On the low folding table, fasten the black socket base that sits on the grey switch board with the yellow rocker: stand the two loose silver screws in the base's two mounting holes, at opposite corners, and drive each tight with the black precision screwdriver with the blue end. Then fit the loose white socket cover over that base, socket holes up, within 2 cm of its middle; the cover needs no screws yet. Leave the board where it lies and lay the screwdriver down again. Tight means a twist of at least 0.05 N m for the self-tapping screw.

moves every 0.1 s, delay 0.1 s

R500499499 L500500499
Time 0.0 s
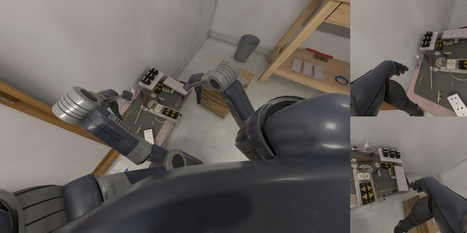C564 R524617341500600500469500595096t515488623i521606624m504606625r487607622l472604602e583617285 L440609313500600500531500405096t515512623i521394624m504394625r487393622l472396602e495605256

R500501499 L499502499
R500507499e500508500 L499507499e500508501
R499515499e500516502 L500514499e500515502
R499521499e500521500 L500521499e500521500
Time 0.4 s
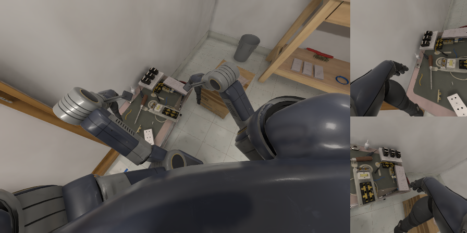C564 R524618341500600500469500595096t515488623i521606624m504606625r487607622l472604602e582617284 L440610313500600500531500405096t515512623i521394624m504394625r487393622l472396602e495606256

R500525499e499523494 L500526499e499524495
R500524499e498523494 L500525499e499524495
R499520499e499521499 L499521499e499521499
R499519499e500519501 L499519499e500519501
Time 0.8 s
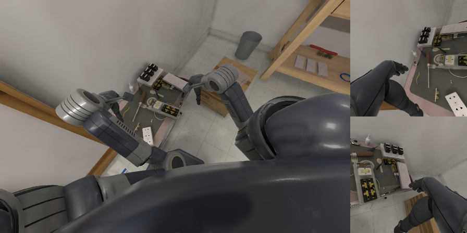C564 R524619341500600500469500595096t515488623i521606624m504606625r487607622l472604602e582618283 L440611313500600500531500405096t515512623i521394624m504394625r487393622l472396602e495607254

R500518499e501519501 L499518499e500519502
R500519499e500520501 L500519499e500519501
R500520499e500521500 L500520499e500520500
R499520499e500520501 L500520499e500520500
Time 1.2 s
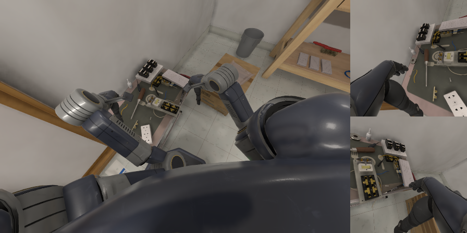C564 R524619341500600500469500595096t515488623i521606624m504606625r487607622l472604602e582618283 L440611313500600500531500405096t515512623i521394624m504394625r487393622l472396602e495607255

R499517500e501519503 L499518499e500519502
R500512500e502516508 L499512499e501515507
R500505499e502509507 L500505500e501508506
hold
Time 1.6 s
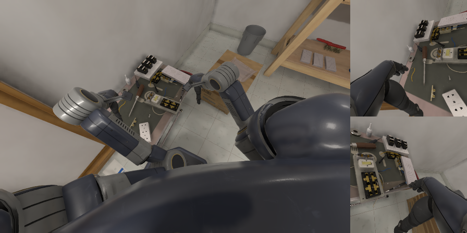C564 R524617341500600500469500595096t515488623i521606624m504606625r487607622l472604602e583617285 L440609313500600500531500405096t515512623i521394624m504394625r487393622l472396602e495605256

L499500499
hold
hold
hold
Li499500500m500505500r500501500
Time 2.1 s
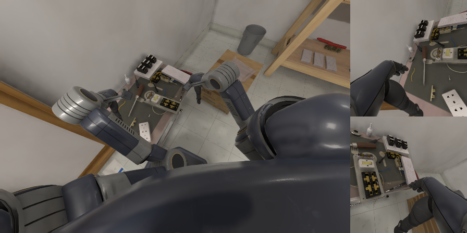C564 R524617341500600500469500595096t515488623i521606624m504606625r487607622l472604602e583617285 L440609313500600500531500405096t515512623i521394624m504394625r487393622l472396602e495605256

Li497500500m500529496r500518501l500505503
Li496500500m501553477r501548490l503533506
Li495500500m502551460r502562461l507560489
Lm502529456r502542450l507556459
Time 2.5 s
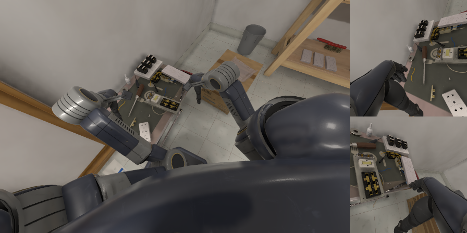C564 R524617341500600500469500595096t515488623i521606624m504606625r487607622l472604602e583617285 L440609313500600500531500405076t515512623i517395624m505447602r488445608l476433607e495605256

Lm501510473r501516459l502527455
Ll501504474
Lm500501497l500499493
Lr501500498l501500498
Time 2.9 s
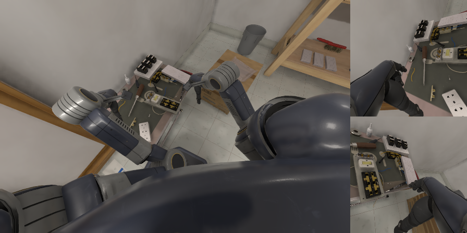C564 R524617341500600500469500595096t515488623i521606624m504606625r487607622l472604602e583617285 L440609313500600500531500405072t515512623i515395624m506457574r490460567l479461563e495605256

Ll501500498
Ll501500498
Ll500500498
hold
L500499500501500500500
L499496501502500500500l500500499
L498493503503501500500e496501505
L497490506504502501500e493502507
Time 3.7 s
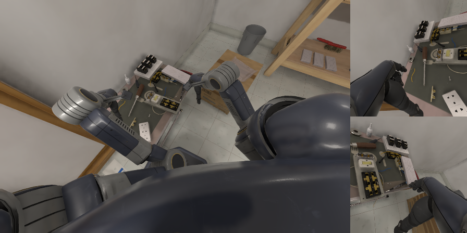C564 R524617341500600500469500595096t515488623i521606624m504606625r487607622l472604602e583617285 L440608314500600502531502405072t515512623i515395624m506457574r491460566l479461560e495606257

L496487509506502502500e492503508
L495484510507502502500e490504510
L495480511508503502500e487504512
L495477512510504503500e485504512
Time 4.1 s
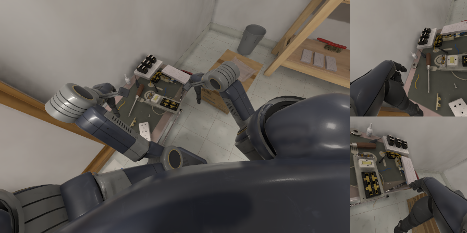C564 R524617341500600500469500595096t515488623i521606624m504606625r487607622l472604602e582617285 L438602318497599510527511404072t515512623i515395624m506457574r491460566l479461560e490607262

L495476512510505504500e483506513
L495474512510506505500e480506514
L496472512511507506500e477506513
L498471511511507507500e475507512
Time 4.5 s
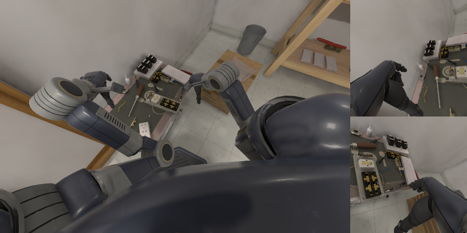C564 R524617341500600500469500595096t515488623i521606624m504606625r487607622l472604602e582617284 L436591325492596526518527405072t515512623i515395624m506457574r491460566l479461560e481609268

L499472509510508508500e473508512
L501474507510510509500e470508511
L503477506509511511500e468508509
L505479504507511511500e466507507
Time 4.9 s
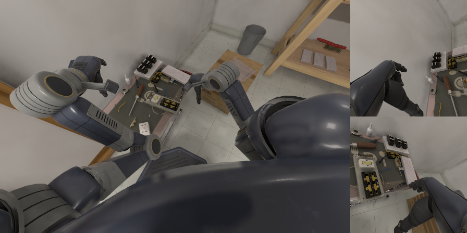C564 R524617341500600500469500595096t515488623i521606624m504606625r487607622l472604602e583617285 L436579330484590541500542409072t515512623i515395624m506457574r491460566l479461560e469612273

L506482503506511511500e464506505
L507486502505511511500e463506503
L507489502504510510500e463505502
L507490502504509509500e462503500
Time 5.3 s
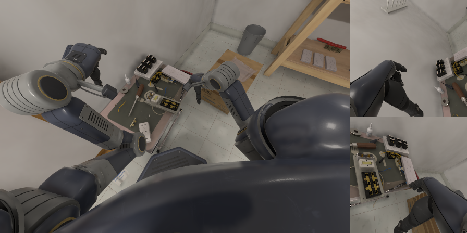C564 R524617341500600500469500595096t515488623i521606624m504606625r487607622l472604602e583617285 L438571332476582551478547415072t515512623i515395624m506457574r491460566l479461560e453614275

L507492502504508507500e461501498
L506494502503507505500e461500497
L505496502502505504500e461498495
L504500502501504503500e461497493
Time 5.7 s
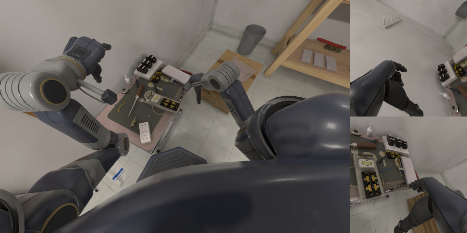C564 R524617341500600500469500595096t515488623i521606624m504606625r487607622l472604602e583617285 L441568333473577558464548420072t515512623i515395624m506457574r491460566l479461560e435614274

L504506501499504502500e462497490
L504511500497504501500e463497486
L503516499495504500500e464496483
L501521497493503500500e466497481
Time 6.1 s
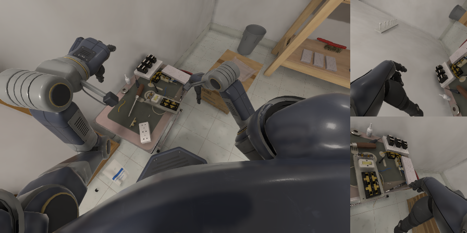C564 R524617341500600500469500595096t515488623i521606624m504606625r487607622l472604602e583617285 L443571334474578557458544421072t515512623i515395624m506457574r491460566l479461560e419613268

L500526495492502499500e469496478
L499529493491502497500e471496476
L498531490489501496500e473496475
L497533488488500496500e476495475
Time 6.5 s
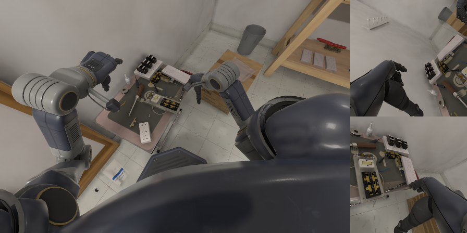C564 R524617341500600500469500595096t515488623i521606624m504606625r487607622l472604602e583617285 L443584331478585547456534417072t515512623i515395624m506457574r491460566l479461560e406611258

L497533487488499496500e479495474
L497532485488499495500e482495474
L497531483488498494500e485496475
L497530483488497493500e487496476
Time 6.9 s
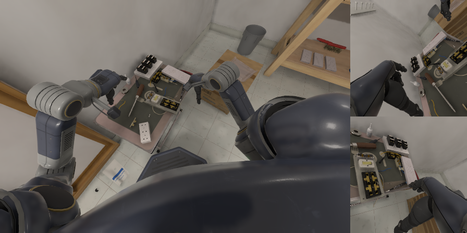C564 R524617341500600500469500595096t515488623i521606624m504606625r487607622l472604602e583617285 L442599325483594530460521411072t515512623i515395624m506457574r491460566l479461560e398609246

L498528483489497494500e489496477
L498525483490497494500e491496479
L499522483490497494500e493497481
L499519485491497495500e494497484
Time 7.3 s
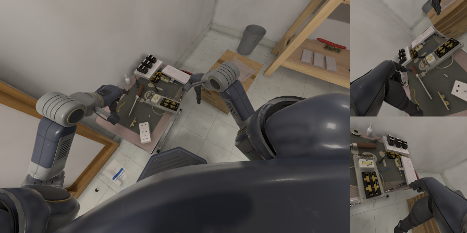C564 R524617341500600500469500595096t515488623i521606624m504606625r487607622l472604602e583617285 L441611317492599514466510407072t515512623i515395624m506457574r491460566l479461560e394608237

L499516486493497496500e495497486
L500513488494498496500e496498488
L500510490495498496500e498498491
L500507493496499498500e499498494
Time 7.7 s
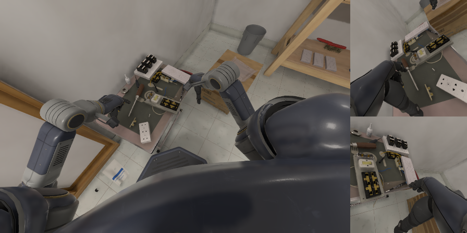C564 R525617341500600500469500595096t515488623i521606624m504606625r487607622l472604602e583617285 L441618311498600503470502405072t515512623i515395624m506457574r491460566l479461560e393607231

L500504496498499499500e499498497
hold
L500500499
hold
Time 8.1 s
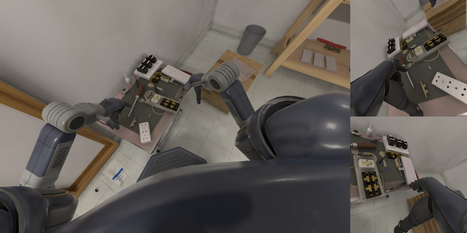C564 R524617341500600500469500595096t515488623i521606624m504606625r487607622l472604602e583617285 L441620309500600500471500404072t515512623i515395624m506457574r491460566l479461560e393606230

hold
hold
hold
L501499499
hold
L500499499
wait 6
Rm500499500
Ri498500500m500488501r500494501l500499500
